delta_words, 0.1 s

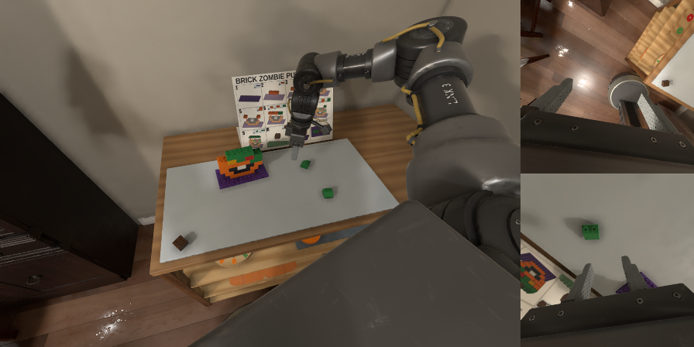R 131 518 540, 0 100 0, -27 0 -96, 48. L -573 239 105, 0 100 0, 87 0 50, 110. Base. Head -30 50. Camera 614, 0 77 64, 100 0 0

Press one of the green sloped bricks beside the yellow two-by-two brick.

R right 43 down 28 away 8 cw 9 L right 0 B500500500
